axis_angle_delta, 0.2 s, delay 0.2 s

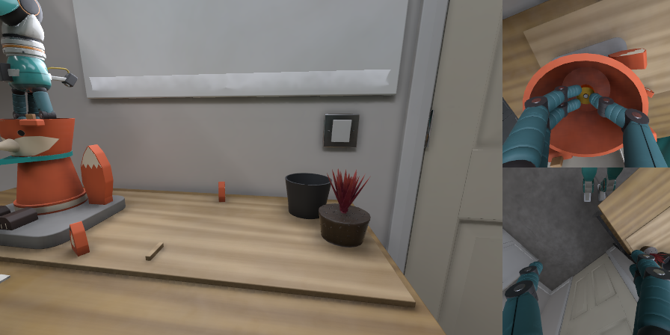R 418 -137 406, 0 0 -100, 0 100 0, 126, tips 0 -75 146, 12 74 147, -12 74 147. L 200 714 183, -1 1 -100, 29 -96 -1, 11, tips 0 13 143, 12 -15 145, -12 -15 145. Base. Head 46 13. Camera 172 65 226, 68 70 -22, 72 -70 0

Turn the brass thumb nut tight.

right position: 0.0 0.2 0.0; rotation: -0.98 -0.20 0.09 0.1
left position: -0.2 0.0 0.4; rotation: -0.43 0.41 -0.81 0.8; gripper: 0.0; thumb: 0.0 0.3 0.1; index: 0.0 -0.1 0.0; middle: 0.0 -0.1 0.0
base: 0.0 0.0 0.0
head: -0.1 0.0
